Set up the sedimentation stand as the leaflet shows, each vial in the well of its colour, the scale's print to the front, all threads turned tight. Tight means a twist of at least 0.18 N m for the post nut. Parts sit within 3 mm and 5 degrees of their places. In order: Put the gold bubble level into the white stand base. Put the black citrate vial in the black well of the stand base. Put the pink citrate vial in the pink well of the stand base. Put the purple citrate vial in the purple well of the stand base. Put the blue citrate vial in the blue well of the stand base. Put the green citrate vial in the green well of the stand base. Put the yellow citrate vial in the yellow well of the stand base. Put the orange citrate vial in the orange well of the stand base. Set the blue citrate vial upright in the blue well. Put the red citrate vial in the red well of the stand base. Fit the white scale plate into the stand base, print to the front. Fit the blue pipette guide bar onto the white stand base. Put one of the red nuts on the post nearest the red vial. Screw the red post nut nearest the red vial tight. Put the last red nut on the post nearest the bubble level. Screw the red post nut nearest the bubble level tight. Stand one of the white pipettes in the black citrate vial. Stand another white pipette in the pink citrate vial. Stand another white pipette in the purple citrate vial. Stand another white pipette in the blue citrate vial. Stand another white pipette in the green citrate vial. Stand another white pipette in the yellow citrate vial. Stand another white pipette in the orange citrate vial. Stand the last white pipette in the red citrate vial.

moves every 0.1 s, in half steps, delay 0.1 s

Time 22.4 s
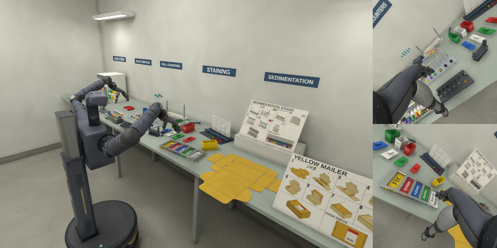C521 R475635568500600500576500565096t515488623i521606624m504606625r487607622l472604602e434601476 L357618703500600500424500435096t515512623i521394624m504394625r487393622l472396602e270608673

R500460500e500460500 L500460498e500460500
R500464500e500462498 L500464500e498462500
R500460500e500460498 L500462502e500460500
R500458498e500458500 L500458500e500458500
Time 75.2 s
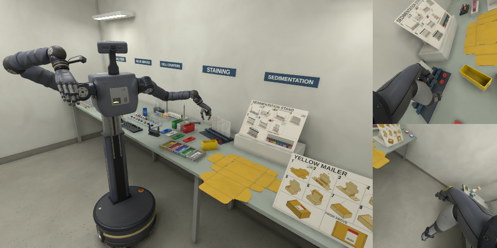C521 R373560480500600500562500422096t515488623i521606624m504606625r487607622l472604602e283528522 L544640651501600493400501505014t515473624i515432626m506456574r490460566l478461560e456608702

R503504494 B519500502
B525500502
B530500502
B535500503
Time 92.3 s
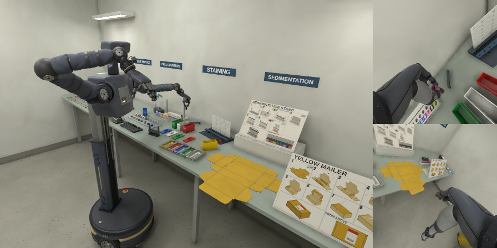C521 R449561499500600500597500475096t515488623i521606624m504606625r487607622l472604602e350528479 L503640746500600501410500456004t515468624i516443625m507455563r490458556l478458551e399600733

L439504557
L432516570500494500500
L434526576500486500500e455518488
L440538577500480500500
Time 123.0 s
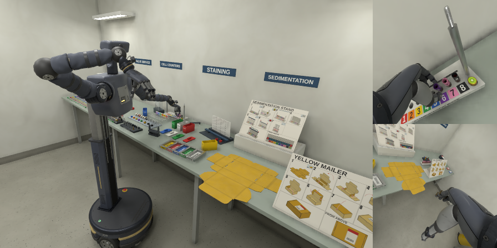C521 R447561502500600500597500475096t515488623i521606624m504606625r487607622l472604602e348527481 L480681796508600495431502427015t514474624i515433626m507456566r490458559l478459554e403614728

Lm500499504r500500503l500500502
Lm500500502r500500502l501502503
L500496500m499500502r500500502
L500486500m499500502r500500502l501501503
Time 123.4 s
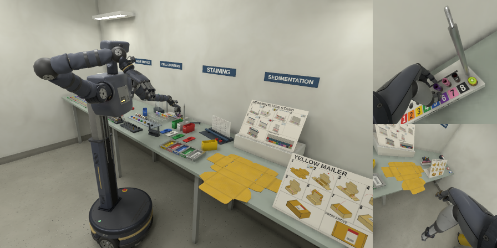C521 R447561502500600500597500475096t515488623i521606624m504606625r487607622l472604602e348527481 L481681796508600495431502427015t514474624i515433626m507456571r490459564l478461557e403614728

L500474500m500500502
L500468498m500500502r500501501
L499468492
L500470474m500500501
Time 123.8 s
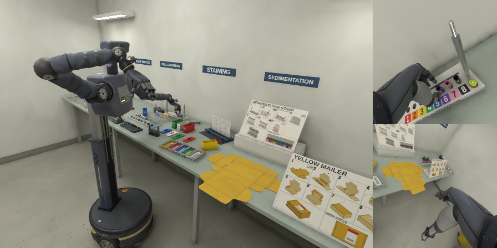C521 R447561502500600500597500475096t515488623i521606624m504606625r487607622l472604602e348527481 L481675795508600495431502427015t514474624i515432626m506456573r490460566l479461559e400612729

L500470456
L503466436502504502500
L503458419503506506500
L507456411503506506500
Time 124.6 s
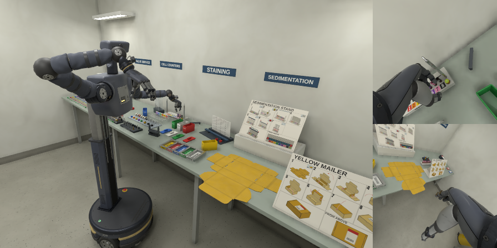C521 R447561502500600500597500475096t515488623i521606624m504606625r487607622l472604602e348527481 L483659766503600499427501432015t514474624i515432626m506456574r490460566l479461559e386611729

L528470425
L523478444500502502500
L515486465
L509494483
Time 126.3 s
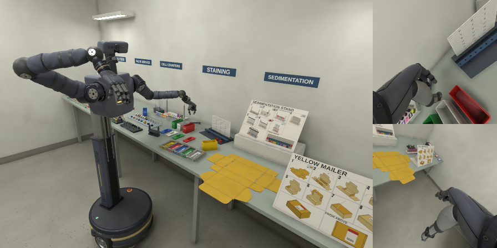C521 R415561483500600500587500450096t515488623i521606624m504606625r487607622l472604602e311528492 L523652711500600500410500457015t514474624i515432626m506456574r490460566l479461559e425610717

B500500429
L500500500 B500500434
B500500442
L500500502 B500500453
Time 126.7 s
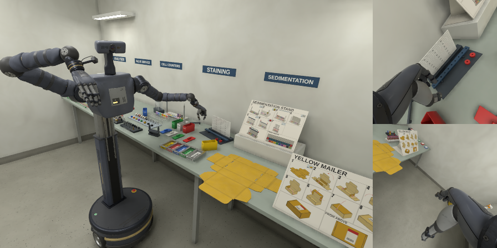C521 R388561475500600500574500433096t515488623i521606624m504606625r487607622l472604602e289528505 L541652676500600500403500477015t514474624i515432626m506456574r490460566l479461559e446610703

B500500465
R502500502 B500500480
R504500502 L498502504 B501500493
L499502506500498500500 B503500500
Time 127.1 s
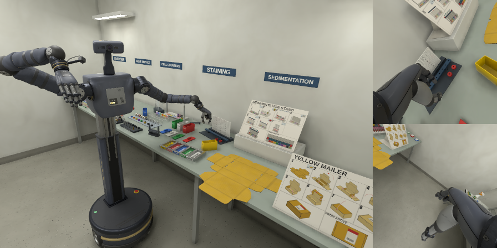C521 R376561474500600500568500427096t515488623i521606624m504606625r487607622l472604602e282528510 L546652660500600500401500486015t514474624i515432626m506456574r490460566l479461559e452611697

B508500501
B514500501
B519500501
L503500494 B524500501
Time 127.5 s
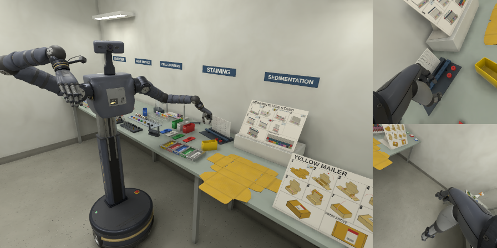C521 R379560472500600500568500427096t515488623i521606624m504606625r487607622l472604602e286528506 L549652658500600500401500485015t514474624i515432626m506456574r490460566l479461559e455611694

B530500501
B535500501
B539500501
R504500498 B543500502
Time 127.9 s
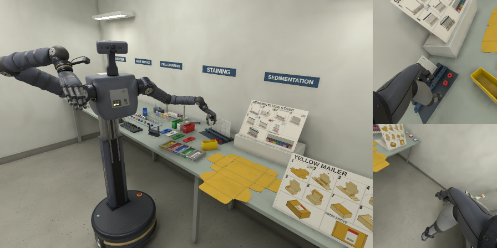C521 R389561462500600500568500427096t515488623i521606624m504606625r487607622l472604602e296528496 L558652648500600500401500484015t514474624i515432626m506456574r490460566l479461559e465611683

B547500502
B552500502
B556500502
B559500502
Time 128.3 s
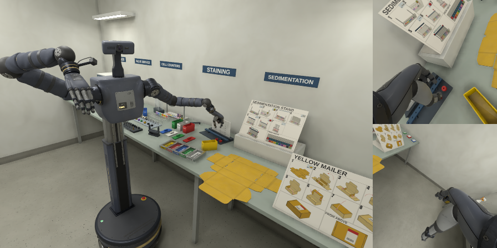C521 R404560446500600500569500427096t515488623i521606624m504606625r487607622l472604602e312527479 L572652634500600500401500484015t514474624i515432626m506456574r490460566l479461559e480611668

B562500502
B565500502
B567500502
B570500502
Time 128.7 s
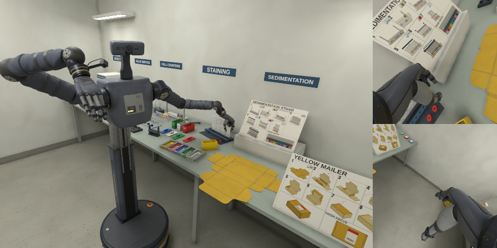C521 R423560427500600500569500428096t515488623i521606624m504606625r487607622l472604602e332527459 L590652615500600500401500483015t514474624i515432626m506456574r490460566l479461559e498611648

B572500502
B573500503
B574500503
B575500503
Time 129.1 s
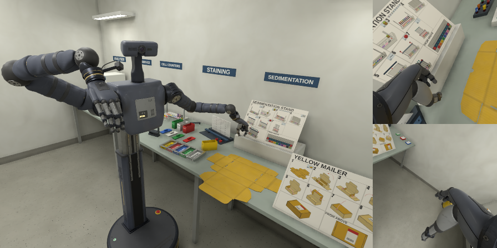C521 R446561404500600500569500428096t515488623i521606624m504606625r487607622l472604602e354527435 L612652594500600500402500483015t514474624i515432626m506456574r490460566l479461559e519611626

B575500502
B575500502
B575500502
B574500503
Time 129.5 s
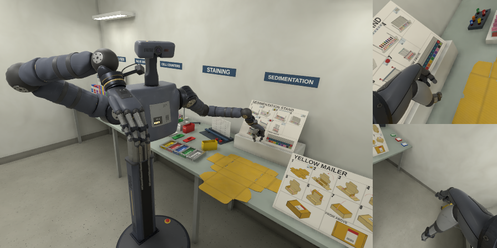C521 R469561381500600500570500428096t515488623i521606624m504606625r487607622l472604602e377527412 L634652572500600500402500482015t514474624i515432626m506456574r490460566l479461559e542611603

B573500503
B572500503
B570500502
B567500502
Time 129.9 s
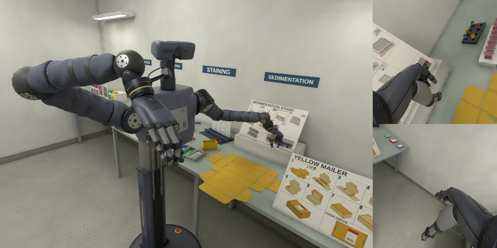C521 R492561358500600500570500429096t515488623i521606624m504606625r487607622l472604602e400527389 L656652550500600500402500481015t514474624i515432626m506456574r490460566l479461559e563611582

B564500502
B561500502
B558500502
B555500502
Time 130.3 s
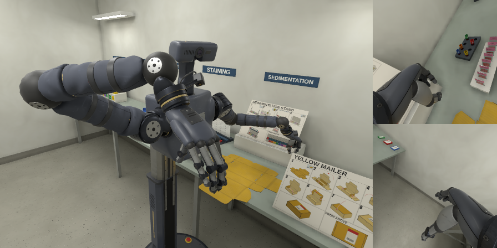C521 R512561339500600500571500429096t515488623i521606624m504606625r487607622l472604602e419527370 L675652532500600500402500481015t514474624i515432626m506456574r490460566l479461559e581611563

B551500502
B547500502
B543500501
B538500501
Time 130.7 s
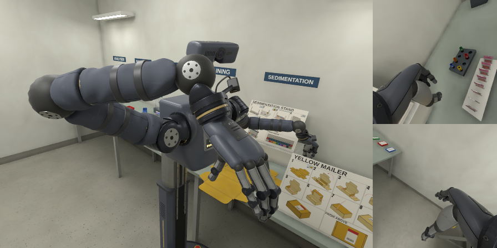C521 R529561324500600500571500430096t515488623i521606624m504606625r487607622l472604602e434527355 L690652518500600500402500480015t514474624i515432626m506456574r490460566l479461559e595611549

B533500501
B528500501
B523500501
B518500500
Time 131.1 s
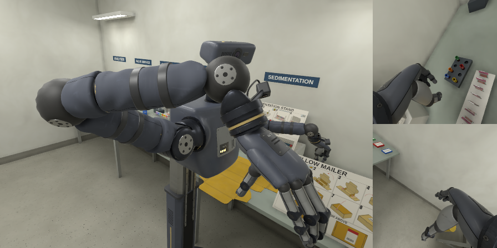C521 R539561314500600500571500430096t515488623i521606624m504606625r487607622l472604602e444527346 L699652508500600500402500480015t514474624i515432626m506456574r490460566l479461559e604611540

B513500500
B508500500
hold
hold
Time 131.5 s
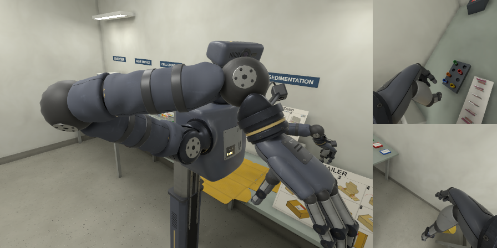C521 R543561311500600500572500430096t515488623i521606624m504606625r487607622l472604602e447527343 L703652505500600500402500480015t514474624i515432626m506456574r490460566l479461559e607611538

hold
hold
hold
hold
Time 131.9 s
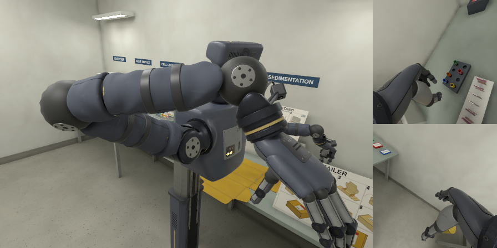C521 R542560311500600500571500430096t515488623i521606624m504606625r487607622l472604602e446527343 L702652506500600500402500480015t514474624i515432626m506456574r490460566l479461559e606611538

hold
hold
L508508503
L520518504
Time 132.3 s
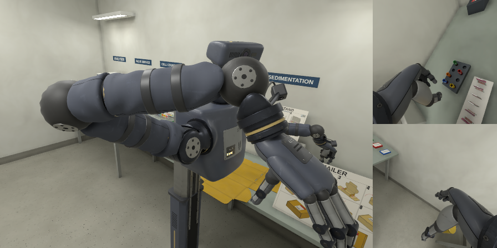C521 R542561311500600500571500430096t515488623i521606624m504606625r487607622l472604602e446527343 L703652506500600500402500480015t514474624i515432626m506456574r490460566l479461559e607611538

L535536505
L547552508
L553564512
L553564512500502500500
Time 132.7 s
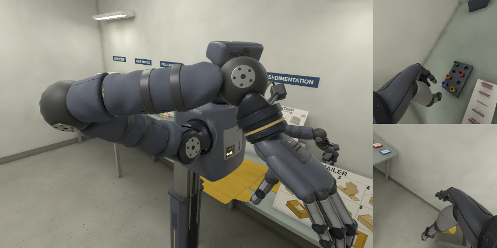C521 R542561311500600500571500430096t515488623i521606624m504606625r487607622l472604602e446527343 L711661507500600500402500480015t514474624i515432626m506456574r490460566l479461559e614611534

L541554511
L527538510
L510522505
L502508502
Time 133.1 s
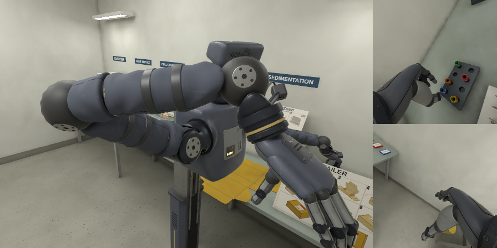C521 R542561311500600500571500430096t515488623i521606624m504606625r487607622l472604602e446527343 L719672510499600500402499481015t514474624i515432626m506456574r490460566l479461559e619612529

L500502500
hold
hold
L500500500
hold
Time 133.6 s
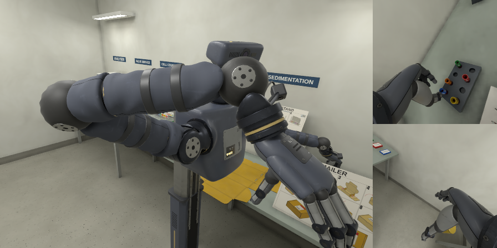C521 R542561311500600500571500430096t515488623i521606624m504606625r487607622l472604602e446527343 L719672510500600500402500481015t514474624i515432626m506456574r490460566l479461559e619612529

hold
L498512500
L498524502
L500534502500500498500
L502536502
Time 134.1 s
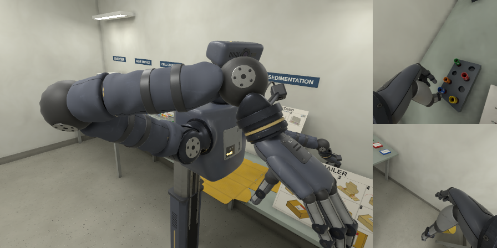C521 R542561311500600500571500430096t515488623i521606624m504606625r487607622l472604602e446527343 L719676510500600500402500481015t514474624i515432626m506456574r490460566l479461559e618614529

L500534500
L500526500
hold
hold
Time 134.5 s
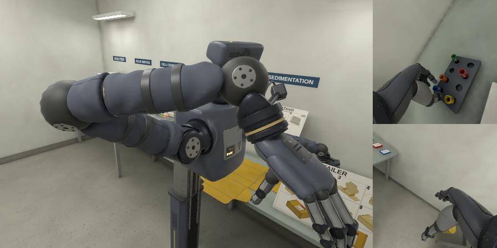C521 R542561311500600500571500430096t515488623i521606624m504606625r487607622l472604602e446527343 L719683510500600500402500481015t514474624i515432626m506456574r490460566l479461559e618617526

L500500500
hold
Lt500496500i500506499
L500498500t501495500i501507499
hold
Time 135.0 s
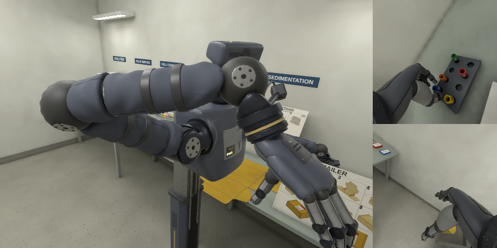C521 R542561311500600500571500430096t515488623i521606624m504606625r487607622l472604602e446527343 L719683510501600500402501481011t515472624i515436625m506456574r490460566l479461559e618617526

Lt500496500i500504500
Lt500496500i500503500
Lt500501500i500504500
Lt500498499i500501499
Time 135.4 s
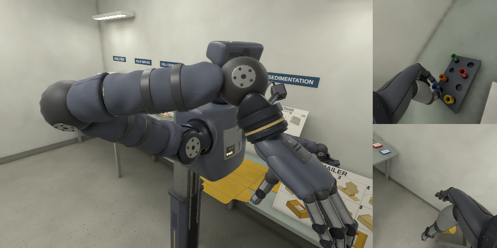C521 R542561311500600500571500430096t515488623i521606624m504606625r487607622l472604602e446527343 L719682510501600500402501481006t515469625i516440625m506456574r490460566l479461559e618617526

Lt501493498i501505498m500500499r500500499l500499499
Lt501488497i501508497m500500497r500500497l500500497
Lt501488497i501509497l501500497
Lm500500497r500500497l501499497
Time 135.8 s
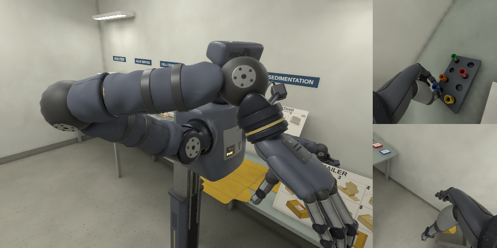C521 R542561311500600500571500430096t515488623i521606624m504606625r487607622l472604602e446527343 L719682510501600500402501481004t515468624i516441625m506456572r490460564l479461557e618617526

Lm500500497r500500497
Li502509497m500500497r500500497l500500498
Lm500500497r500500497l500500498
L500496500
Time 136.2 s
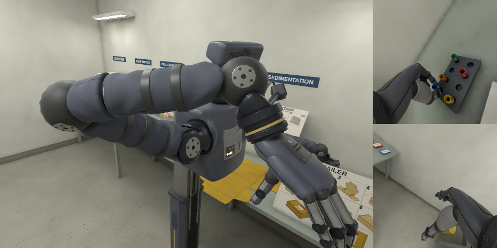C521 R542561311500600500571500430096t515488623i521606624m504606625r487607622l472604602e446527343 L719682510501600500402500481004t515467624i516441625m506456569r490460560l479460555e618617526

L500482500m500500497r500499497l500499498
L500468500e501480516
L500458500m500500497l500499498
L496450498
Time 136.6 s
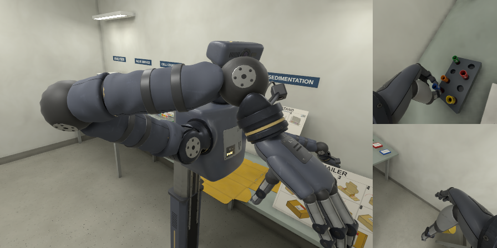C521 R542561311500600500571500430096t515488623i521606624m504606625r487607622l472604602e446527343 L719678510501600500402501481004t515467624i517441625m507456565r490459557l479459552e618614529

L484440495m500499498r500499499l500499499
L469432493
L459420489
L453408488t502490497r499499499
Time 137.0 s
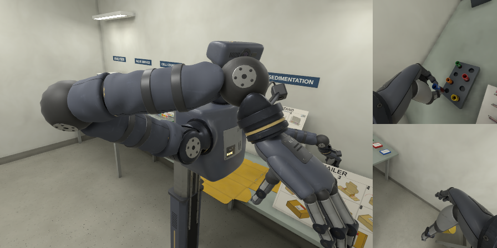C521 R542561311500600500571500430096t515488623i521606624m504606625r487607622l472604602e446527343 L714664509501600500402501481004t515467624i517441625m507455563r490458556l478458551e614610535

L451406488
L451414488
L461434491
L475458494
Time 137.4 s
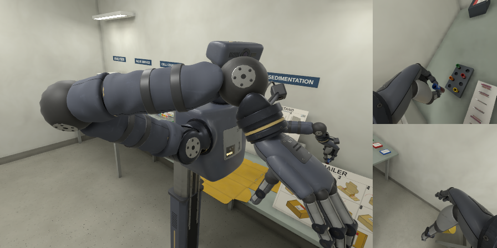C521 R542561311500600500571500430096t515488623i521606624m504606625r487607622l472604602e446527343 L704645506501600500402501481004t516467624i517441625m507455563r490458556l478458551e608608539

L490480497
L498494498
hold
hold
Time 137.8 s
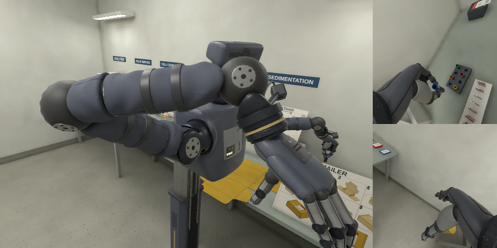C521 R542561311500600500571500430096t515488623i521606624m504606625r487607622l472604602e446527343 L702641506501600500402501481004t516467624i517441625m507455563r490458556l478458551e607608539

hold
B497500500
B493500500
B487500500
B482500499
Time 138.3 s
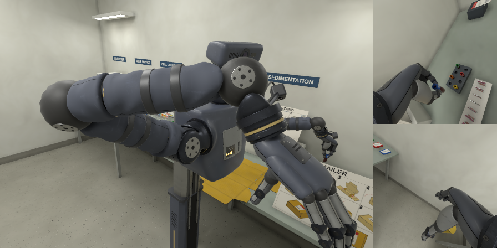C521 R541561312500600500571500430096t515488623i521606624m504606625r487607622l472604602e444527345 L701641507500600500402500481004t516467624i517441625m507455563r490458556l478458551e605608541

B476500499
L496498502 B471500499
B467500499
B462500498
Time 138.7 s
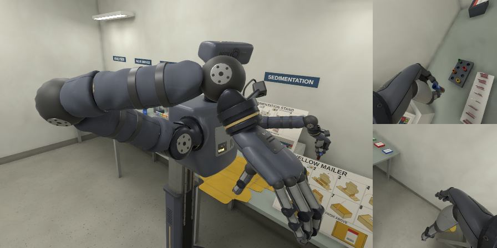C521 R533561320500600500571500430096t515488623i521606624m504606625r487607622l472604602e436527353 L693641514500600500402500481004t516467624i517441625m507455563r490458556l478458551e597608549

B457500498
B453500498
B449500498
B445500498
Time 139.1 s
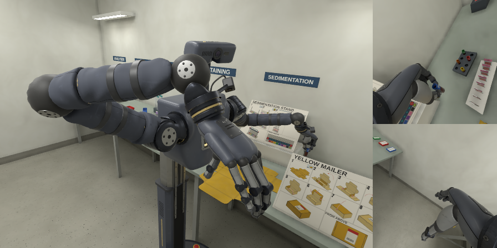C521 R519561333500600500571500430096t515488623i521606624m504606625r487607622l472604602e421527368 L680641526500600500402501482004t516467624i517441625m507455563r490458556l478458551e583608563

B441500498
B438500498
B435500498
B433500497
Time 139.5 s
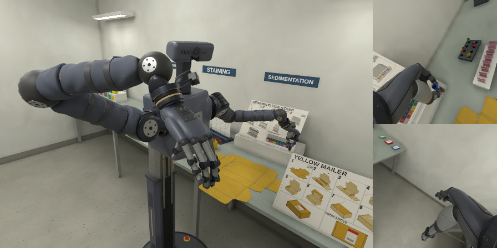C521 R500561351500600500571500429096t515488623i521606624m504606625r487607622l472604602e402527387 L662641544500600500402501482004t516467624i517441625m507455563r490458556l478458551e565608581

B431500497
B429500497
B427500498
B425500497
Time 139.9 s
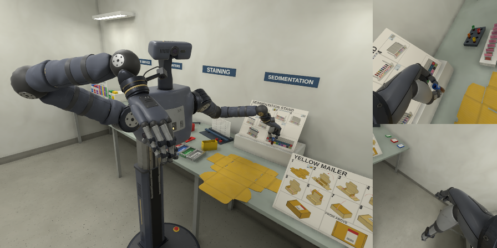C521 R478561373500600500570500429096t515488623i521606624m504606625r487607622l472604602e380527409 L641641564501600500402501483004t516467624i517441625m507455563r490458556l478458551e544608602

B425501497
B425501497
B425500499
B425500500
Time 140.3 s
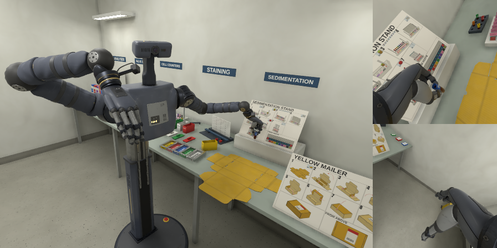C521 R453560396500600500569500428096t515488623i521606624m504606625r487607622l472604602e356527433 L619641585501600500401501484004t516467624i517441625m507455563r490458556l478458551e523608624

B426500498
B427500497
B428500498
B430500497
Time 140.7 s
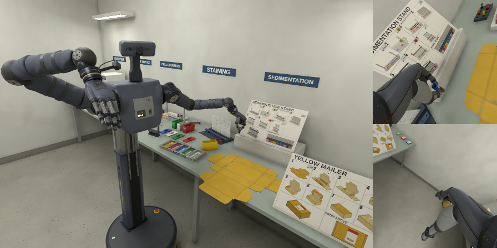C521 R431560419500600500569500428096t515488623i521606624m504606625r487607622l472604602e334527457 L597641608501600500401501484004t516467624i517441625m507455563r490458556l478458551e501608647

B433500497
B436500498
B439500498
B442500498
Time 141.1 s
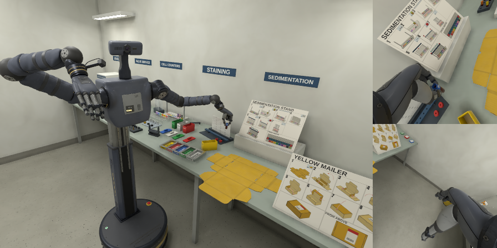C521 R410560440500600500569500427096t515488623i521606624m504606625r487607622l472604602e314527477 L577641628501600500401501485004t516467624i517441625m507455563r490458556l478458551e482608667

B445500498
B449500498
B453500498
B458500498
